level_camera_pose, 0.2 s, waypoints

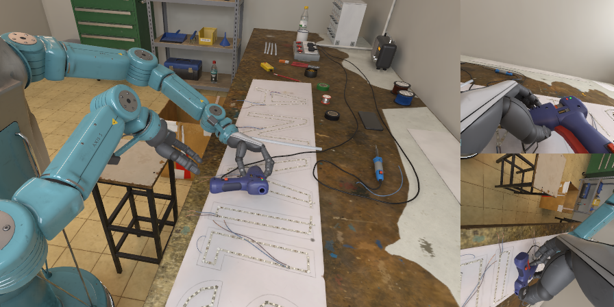R -65 417 536, 79 58 -20, -10 44 89, 68, tips 15 5 124, 21 88 125, 4 88 125. L 93 511 626, 13 56 -82, -99 10 -9, 39, tips 13 -19 124, 21 -73 125, 4 -73 124. Camera 573, 3 58 82, 100 -4 0
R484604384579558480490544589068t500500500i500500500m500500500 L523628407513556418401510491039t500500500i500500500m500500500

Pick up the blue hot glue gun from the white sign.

R484604384579559481490543590068 L523628406517549415401506484025t506467490i500519495m500510498
